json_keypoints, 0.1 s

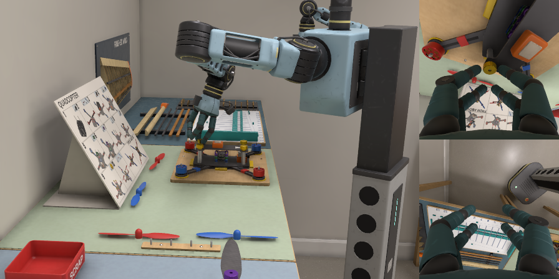R 326 -423 254, 0 0 -100, -70 71 0, 42, tips 19 -29 131, 19 29 131, -19 29 131, -19 -29 131. L 409 203 88, 21 29 -93, -81 58 0, 26, tips 19 22 130, 19 -20 131, -19 -11 128, -19 11 128. Base. Camera -486 1550 509, 51 -82 -26, -84 -54 2
{"right": {"points": [325.3, -423.1, 374.2, 347.3, -445.3, 254.2, 303.9, -401.2, 254.1], "thumb": [18.6, -29.2, 130.6], "index": [18.6, 29.0, 131.4], "middle": [-18.6, 29.0, 131.4], "ring": [-18.6, -29.0, 131.4]}, "left": {"points": [384.4, 167.6, 200.3, 390.6, 215.9, 88.3, 427.9, 189.1, 88.2], "thumb": [18.7, 21.7, 130.4], "index": [18.6, -20.4, 131.2], "middle": [-18.6, -10.8, 127.8], "ring": [-18.6, 11.3, 127.6]}, "base": [0.0, 0.0, 0.000]}

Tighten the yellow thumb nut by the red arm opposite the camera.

{"right": {"points": [325.4, -423.5, 374.1, 347.3, -445.5, 254.2, 303.8, -401.4, 254.1], "thumb": [18.6, -29.9, 131.2], "index": [18.6, 29.3, 131.4], "middle": [-18.6, 29.3, 131.4], "ring": [-18.6, -29.3, 131.4]}, "left": {"points": [400.5, 162.0, 200.0, 376.0, 204.7, 88.0, 423.2, 205.3, 87.8], "thumb": [18.7, 21.7, 131.4], "index": [18.6, -22.4, 131.2], "middle": [-18.6, -19.8, 130.8], "ring": [-18.6, 20.3, 130.5]}, "base": [-0.1, -0.1, 0.000]}
